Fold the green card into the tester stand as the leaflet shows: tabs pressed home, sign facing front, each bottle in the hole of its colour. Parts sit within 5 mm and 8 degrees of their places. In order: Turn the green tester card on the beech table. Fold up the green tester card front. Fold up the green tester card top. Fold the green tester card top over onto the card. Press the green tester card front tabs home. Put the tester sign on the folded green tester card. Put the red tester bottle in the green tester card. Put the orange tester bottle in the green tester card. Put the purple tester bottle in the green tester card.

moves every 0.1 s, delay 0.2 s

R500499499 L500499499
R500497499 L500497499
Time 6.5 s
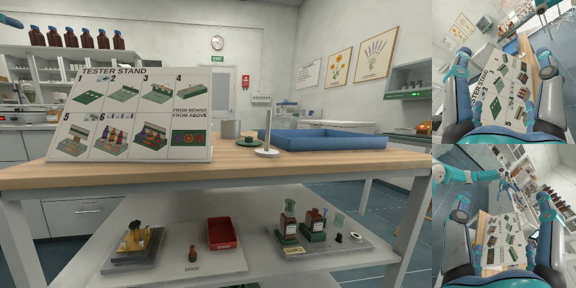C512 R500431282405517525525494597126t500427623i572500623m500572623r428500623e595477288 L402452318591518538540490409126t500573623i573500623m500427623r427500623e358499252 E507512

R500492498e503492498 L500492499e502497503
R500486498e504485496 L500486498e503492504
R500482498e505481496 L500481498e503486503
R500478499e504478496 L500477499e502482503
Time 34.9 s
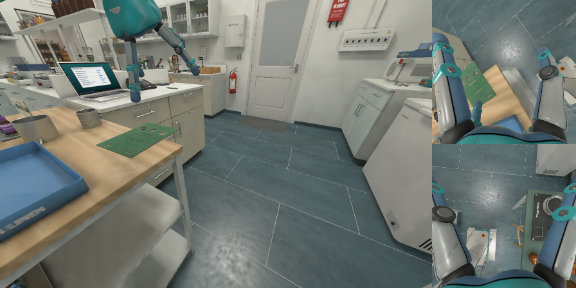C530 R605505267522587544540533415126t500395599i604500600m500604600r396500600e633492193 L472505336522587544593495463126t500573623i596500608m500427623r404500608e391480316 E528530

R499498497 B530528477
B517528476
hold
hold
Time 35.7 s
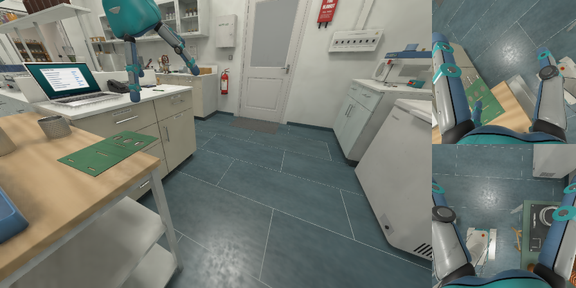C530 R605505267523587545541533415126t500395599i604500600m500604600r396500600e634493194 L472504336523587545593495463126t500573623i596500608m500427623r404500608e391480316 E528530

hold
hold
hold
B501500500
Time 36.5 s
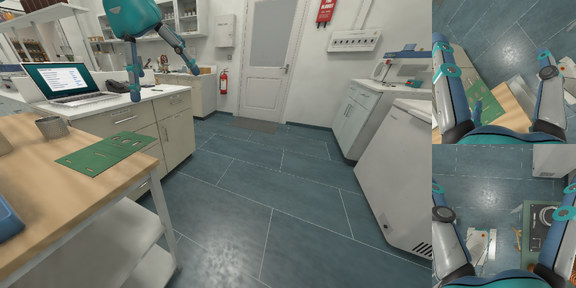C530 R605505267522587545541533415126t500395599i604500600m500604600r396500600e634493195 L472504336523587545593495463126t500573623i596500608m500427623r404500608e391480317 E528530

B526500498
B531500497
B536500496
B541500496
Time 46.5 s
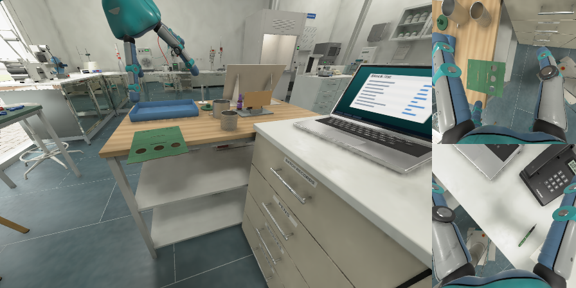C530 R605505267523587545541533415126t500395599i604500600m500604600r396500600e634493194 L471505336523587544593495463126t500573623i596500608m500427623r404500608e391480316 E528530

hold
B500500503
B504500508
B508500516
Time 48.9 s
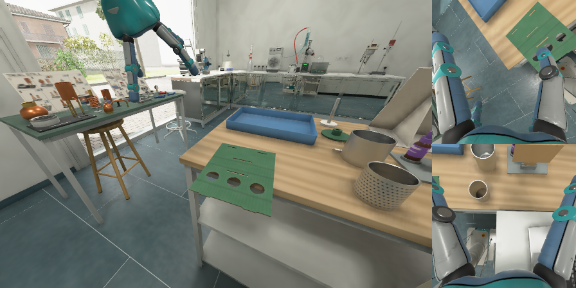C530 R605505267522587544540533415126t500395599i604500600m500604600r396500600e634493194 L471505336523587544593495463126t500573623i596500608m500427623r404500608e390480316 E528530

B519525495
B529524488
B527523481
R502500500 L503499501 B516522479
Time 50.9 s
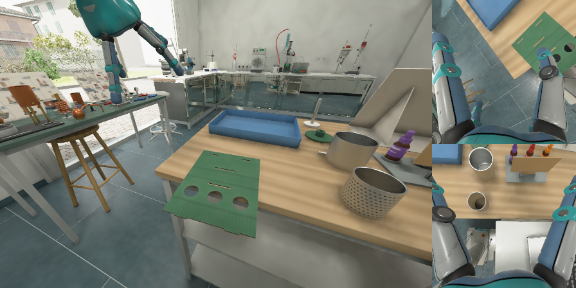C530 R598505282516587547552533421126t500395599i604500600m500604600r396500600e637493213 L456505331516587547597495477126t500573623i596500608m500427623r404500608e379480299 E520530

hold
hold
hold
hold
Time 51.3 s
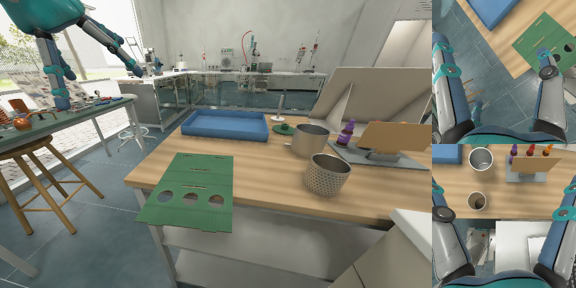C530 R591505292510587549561533428126t500395599i604500600m500604600r396500600e638493229 L444505325511587549599495488126t500573623i596500608m500427623r404500608e371480285 E513530

hold
B501500500
B509500506
B524500516
B538501523
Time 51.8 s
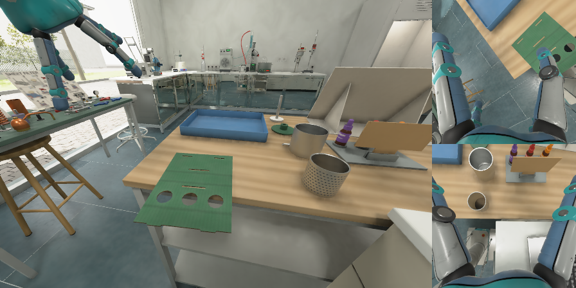C530 R591505292510587549561533428126t500395599i604500600m500604600r396500600e638493229 L444504325511587549599495488126t500573623i596500608m500427623r404500608e372480285 E513530

R500501506 B547500528
B550500531
B546501529
B536502519
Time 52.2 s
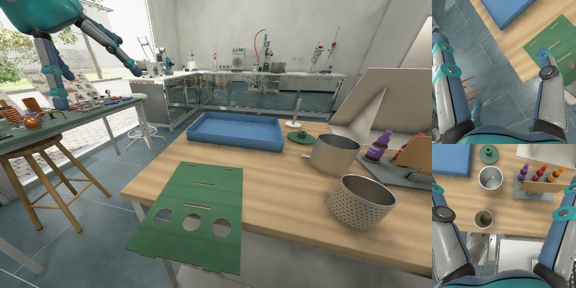C530 R591505292510587549561533428126t500395599i604500600m500604600r396500600e637493229 L444505325510587549599495488126t500573623i596500608m500427623r404500608e371480285 E513530

R499498497 B520502506
hold
hold
hold
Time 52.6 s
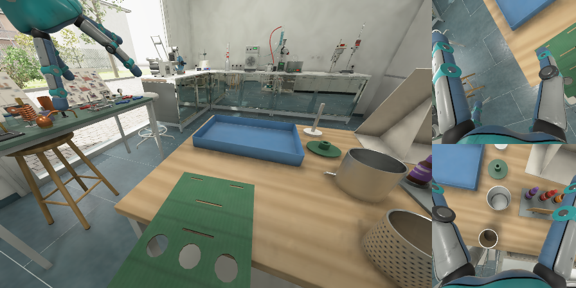C530 R591505292510587548561533428126t500395599i604500600m500604600r396500600e637492228 L444505325511587548599495488126t500573623i596500608m500427623r404500608e371480284 E513530

hold
hold
hold
hold
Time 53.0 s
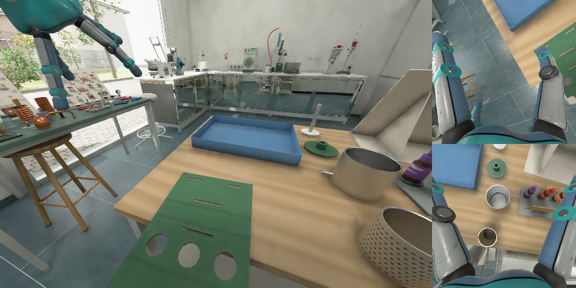C530 R591505292510587549561533428126t500395599i604500600m500604600r396500600e637492229 L444505325510587549599495488126t500573623i596500608m500427623r404500608e371480284 E513530

hold
hold
L503502500499498499500t500499500m500501500 B500500500
L516515502495490496500t500491500m500509500
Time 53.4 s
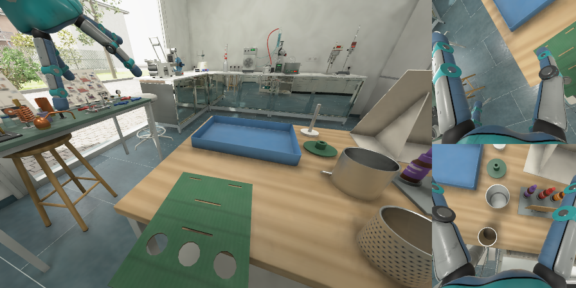C530 R591505292510587549561533428126t500395599i604500600m500604600r396500600e638493229 L444505325511587549599495488126t500573623i596500608m500427623r404500608e371480285 E513530

L530530505490481492500t500488500m500512500
L537538504488476491500t500489500m500511500e538528526
L536539498488474492500t500492500m500511500e535522521
L533537489488474493500t500494500m500511500e532517517
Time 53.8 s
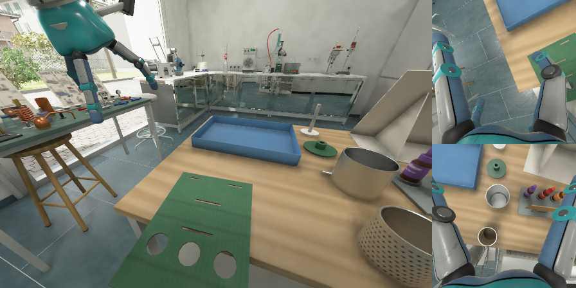C530 R591505292510587549561533428126t500395599i604500600m500604600r396500600e638493229 L455516327508591540598485513109t500561623i596500608m500439624r404500608e383489293 E513530

L531537484489474493500t500495500m500511500e529518512
L531537485489474494500t500495500m500504500
L532536488489474495500t500494500m500504500e532523507
L532535490489473496500t500493500m500503500e533518507
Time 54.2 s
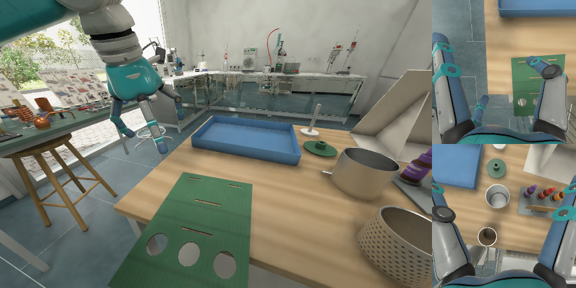C530 R591505292511587549561533428126t500395599i604500600m500604600r396500600e638493229 L469534322505596526583481553090t500554624i596500608m500450624r404500608e397498300 E513530

L533534492489473497500t500497500i499500501m500512499r501500501e535520504
L534534493489473498500t500501500i499500500m500502500r500500499
L533533493490473499500t500499500
L529532493492476500500t500500499i501500499m500500499r499500499
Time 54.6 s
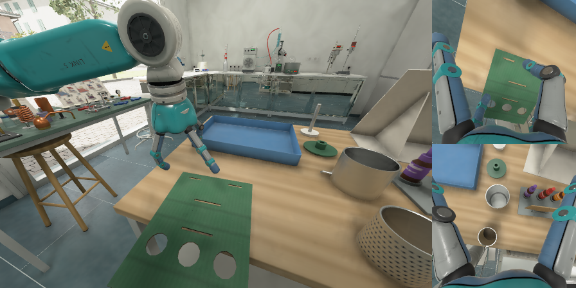C530 R591505292510587549561533428126t500395599i604500600m500604600r396500600e638493229 L484550318502599511554490583078t500549624i596500609m500457623r404500609e412508301 E513530

L524530493493480500500t500497500i502500498m500498500
L516528495495486500500t500498500i502500498r498500498
L509524498498493500500i503500497r497500498
L503514499500497500500i502500498
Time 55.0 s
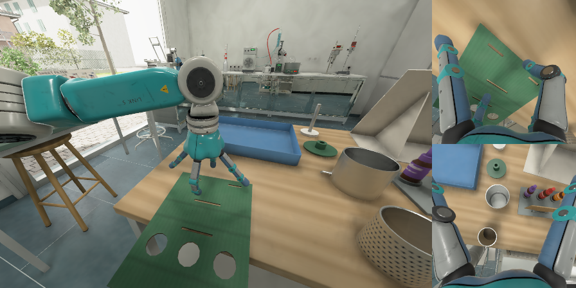C530 R591505292510587549561533428126t500395599i604500600m500604600r396500600e638493229 L494563316500600500527500596079t500547623i593500611m500455623r406500610e424516299 E513530

L500504499i502500498r498500498
L500499499
Li502500498
Li504500496
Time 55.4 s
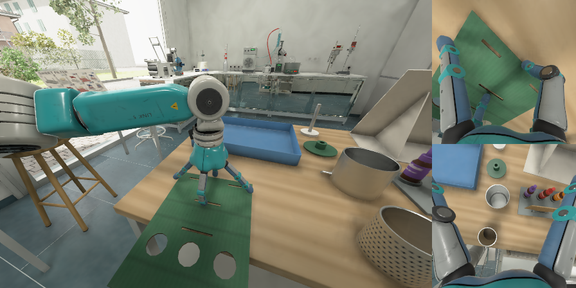C530 R591505292510587549561533428126t500395599i604500600m500604600r396500600e638493229 L495568316500600500524500597079t500546623i592500612m500454623r404500608e425518298 E513530

hold
hold
hold
hold
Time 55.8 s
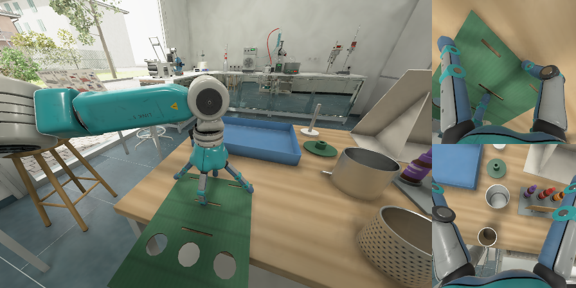C530 R591505292510587549561533428126t500395599i604500600m500604600r396500600e638493229 L495568316500600500524500597079t500546623i592500612m500454623r404500608e425518298 E513530

hold
hold
L500497499
hold
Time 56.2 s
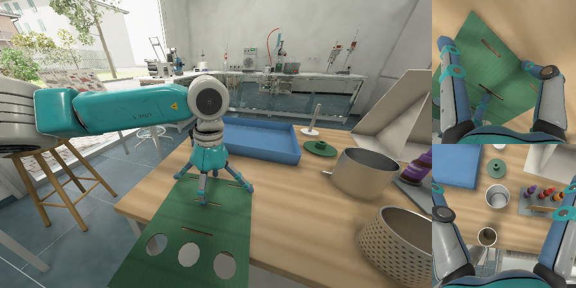C530 R591505292510587549561533428126t500395599i604500600m500604600r396500600e638493229 L495568316500600500524500597079t500546623i592500612m500454623r404500608e425518298 E513530

hold
hold
L500500499
L500502499
L500504499
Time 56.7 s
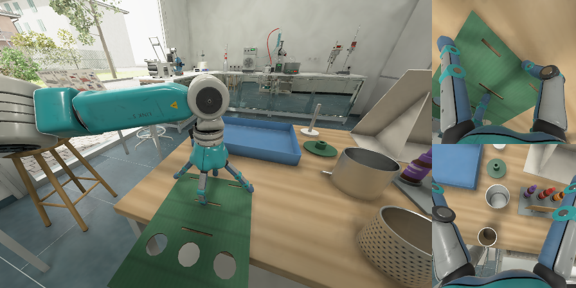C530 R591505292510587549561533428126t500395599i604500600m500604600r396500600e638493229 L495567316500600500524500597079t500546623i592500612m500454623r404500608e425518298 E513530

L500504499
L500499499
hold
hold
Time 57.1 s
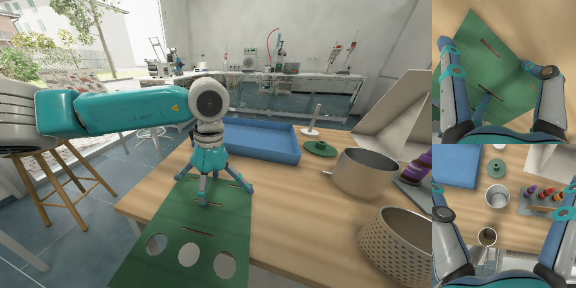C530 R591505292510587549561533428126t500395599i604500600m500604600r396500600e638493229 L495568316500600500524500597079t500546623i592500612m500454623r404500608e425518298 E513530

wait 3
L499501499
L500504500500501500500
L503504502500508500500
L507504505500515500500
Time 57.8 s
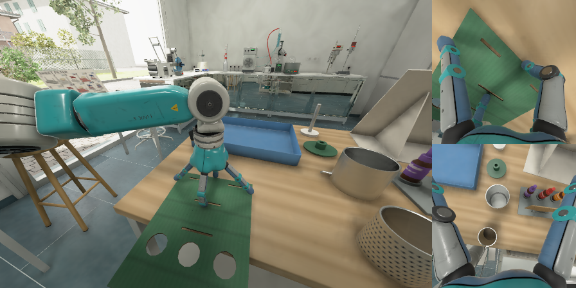C530 R591505292510587549561533428126t500395599i604500600m500604600r396500600e638493229 L495568316500600500524500597079t500546623i592500612m500454623r404500608e425518297 E513530

L509503506501518500500
L509503506502519499500t500499500
L508503506502519499500t500494499i503500497m500514500r502500502
L507503506502519499500t500486498i501500499m500527498r505500504
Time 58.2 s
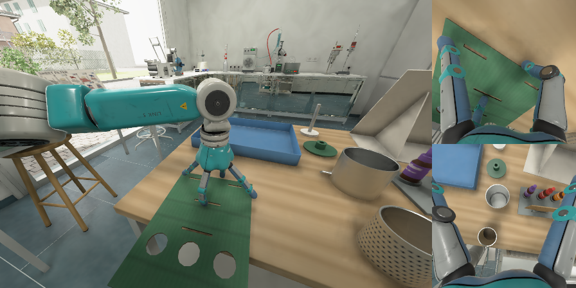C530 R591505292510587549561533428126t500395599i604500600m500604600r396500600e638493229 L499569318500600499548501588088t500546623i592500612m500445622r404500608e429515300 E513530

L507503505501519499500t500481496i499500501m500536495r505500504
L507503504501519499500t500485497i497500502r505500504
L507502502501519499500t500488498i496500503m500522497r505500504
L506503501501520499500t500492499i496500503m500515499r505500504
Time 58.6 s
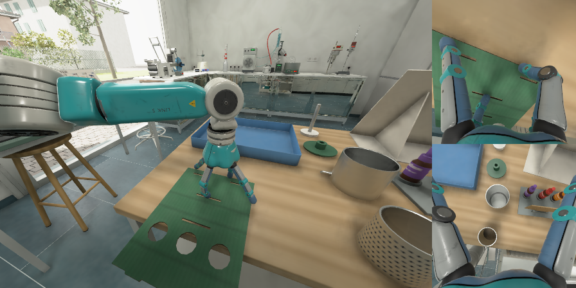C530 R591505292510587549561533428126t500395599i604500600m500604600r396500600e638493229 L502569320500600499567501574074t500540623i590500614m500454623r408500612e432513301 E513530

L505503501501520499500t500494499i495500503m500511499r506500504
L504503501501520499500t500496500i498500501m500508500r506500504
L504503501501520499500t500498500i501500499m500506501r503500502
L503503500501520499500i501500499m500504501
